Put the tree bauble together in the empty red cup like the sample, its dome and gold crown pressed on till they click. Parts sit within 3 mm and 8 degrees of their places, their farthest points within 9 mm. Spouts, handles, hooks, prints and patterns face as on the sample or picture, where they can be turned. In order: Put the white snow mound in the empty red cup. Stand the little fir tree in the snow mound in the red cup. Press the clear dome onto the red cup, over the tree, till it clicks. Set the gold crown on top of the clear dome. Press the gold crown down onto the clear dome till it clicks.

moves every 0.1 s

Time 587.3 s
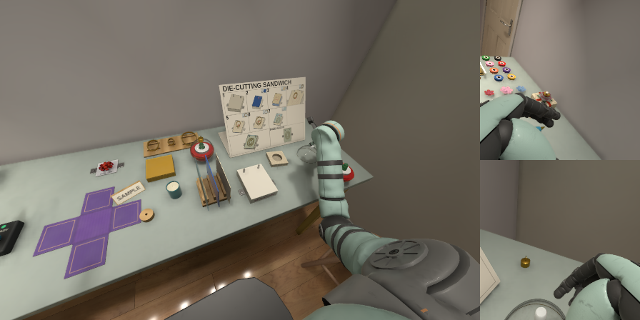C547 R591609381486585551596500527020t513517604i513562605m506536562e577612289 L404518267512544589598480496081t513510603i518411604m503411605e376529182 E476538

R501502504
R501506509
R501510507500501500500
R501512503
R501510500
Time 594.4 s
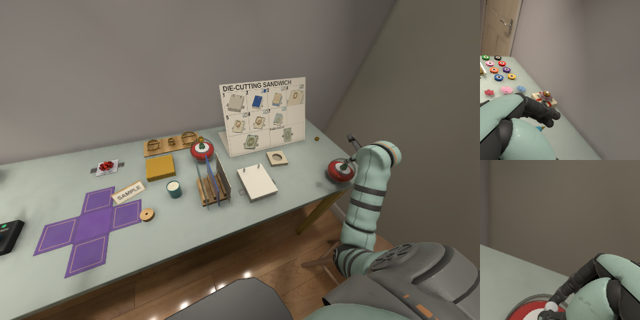C547 R614605354489586549596497527003t515527604i515548605m506537553e584618272 L404518268512544589598480496081t513510603i518411604m503411605e376529182 E476538

Rt500499500i499500500
R501497500499500500500i498501499
R501490500t500498500i499501499
R501483503t501498500i500502500
R499485519501500501500t501496500i500504500
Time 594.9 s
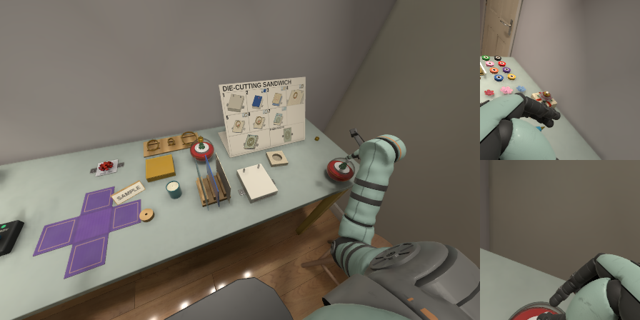C547 R614601356489587548596498527007t515524605i513550605m506537553e583617276 L404518267512544589598480496081t513510603i518411604m503411605e376529182 E476538

R499492536t499491500i499511500m500501503e505485526
R499500545t498491500i499512500m500499503e509483525
R499507547501500501500t498494500m500499507e507483523
R499511546i500505500m500499507e505483522
R499512546e504482522
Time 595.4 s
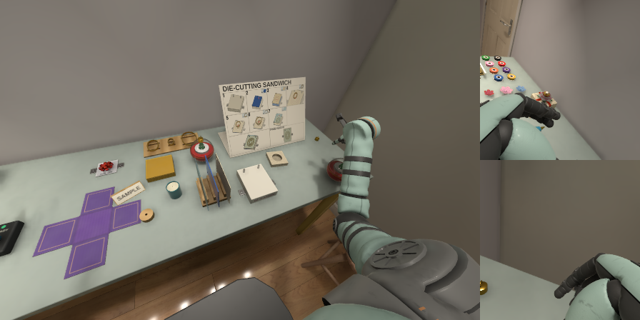C547 R613604381487587548596500527021t513515605i512562605m506536560e586608290 L404518267512544589598480496081t513510603i518411604m503411605e376529182 E476538

R499513545t499500500e502481524
R498514545502500501500e500479525
R498515544
R499515542
R499515535
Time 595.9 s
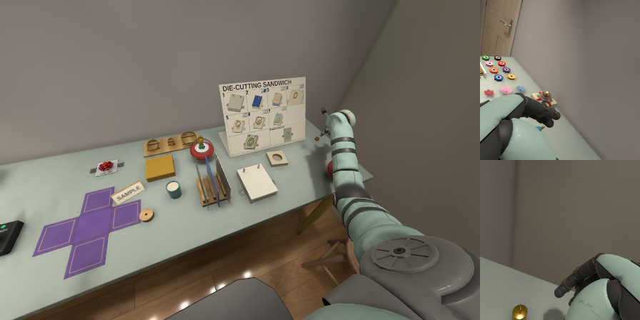C547 R613613406486586549596500526022t513515605i513563605m506537562e585595304 L404518267512544589598480496081t513510603i518411604m503411605e376529182 E476538

R499514527
R500512516502500501500
R500510506
R500505501
hold
